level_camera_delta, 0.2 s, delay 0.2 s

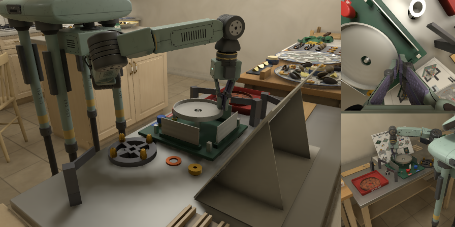R 164 335 837, -3 100 0, 99 3 14, 3. Base. Camera 445, -1 40 92, 100 2 0

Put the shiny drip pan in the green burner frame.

R499510500500500501497 B500500500
